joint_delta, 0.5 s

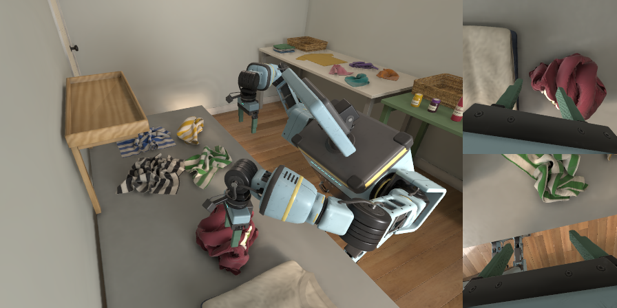R joints 57 122 9 124 133 -97 33, 317 -385 1022, 0 0 -100, 0 -100 0, 110. L joints 148 16 -94 67 103 -94 39, 632 97 967, 13 -2 -99, -21 -98 -1, 66. Torso joints 256. Base. Camera 870 584 1611, -36 -75 -56, -90 44 0

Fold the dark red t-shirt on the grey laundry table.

L451488511468491494308495 B500500500
